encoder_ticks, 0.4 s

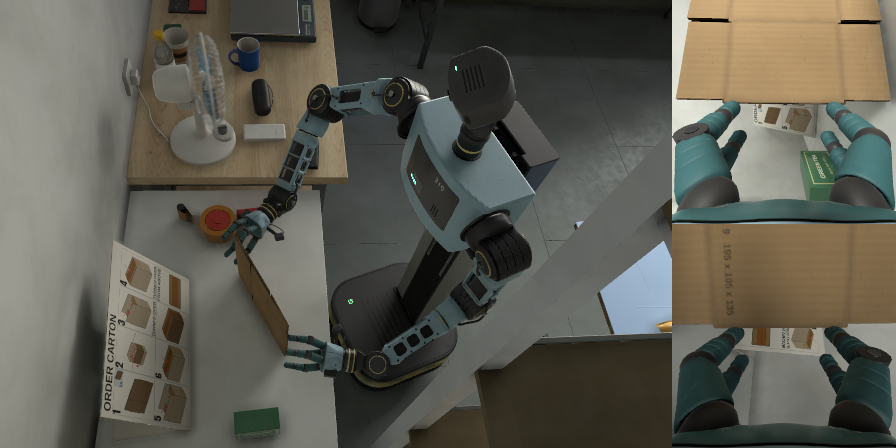R joints 36 48 -84 80 -105 -40 165, 568 -170 120, 86 51 0, 0 0 100, 84, tips 18 -49 131, 19 50 131, -19 50 131, -19 -50 131. L joints -12 -3 9 90 104 -40 -109, 521 165 119, 87 -49 0, 0 1 -100, 89, tips 19 52 131, 19 -53 131, -19 -52 131, -19 52 131. Torso joints 757. Base. Camera 718 558 1489, -28 -44 -85, -91 39 10
2454,2591,1097,2962,852,1595,3922,84,18,-49,131,19,50,131,-19,50,131,-19,-50,131,1912,2019,2150,3073,3229,1590,807,89,19,52,131,19,-53,131,-19,-52,131,-19,52,131,757,0,0,2048

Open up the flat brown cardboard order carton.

2379,2572,1175,3022,1010,1579,3715,85,19,-50,131,19,51,132,-19,51,131,-19,-50,131,1997,2116,2129,2979,3251,1452,856,74,20,49,131,19,-51,132,-19,-53,132,-19,53,131,758,0,0,2048
